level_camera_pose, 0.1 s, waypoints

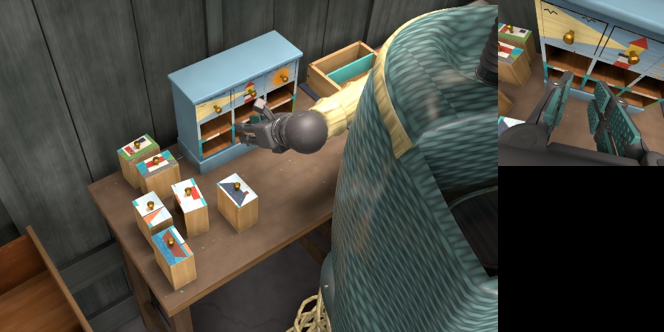R 7 906 903, -48 60 64, 80 1 59, 33. Camera 1899, 0 75 66, 100 0 0
R502726476452560564580501559033

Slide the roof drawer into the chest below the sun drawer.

R498731460475591532580501560033
